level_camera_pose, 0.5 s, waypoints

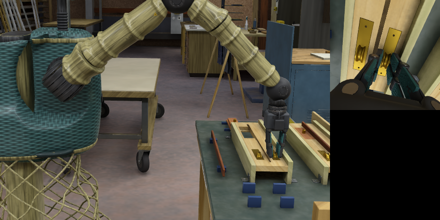R 407 533 1561, 1 100 0, 100 -1 -1, 20. Base. Camera 619, 0 24 97, 100 -2 0
R602633640501600500600499499020 B500500500

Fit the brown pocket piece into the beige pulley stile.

R602629642501600500600499499020
